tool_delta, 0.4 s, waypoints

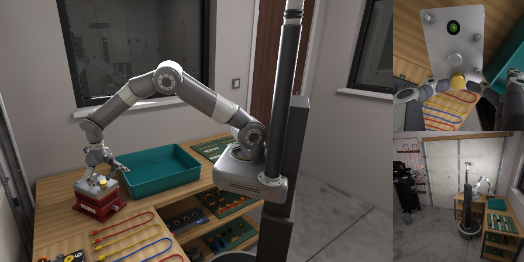R -435 589 894, 0 100 1, 58 -1 82, 32, tips 0 -29 158, 30 112 167, 0 26 160, -30 120 161. Base. Camera 753, 0 35 94, 100 0 0

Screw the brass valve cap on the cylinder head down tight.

R501500500501500428490t500507497i500510492m500491496r500503497 B500500500
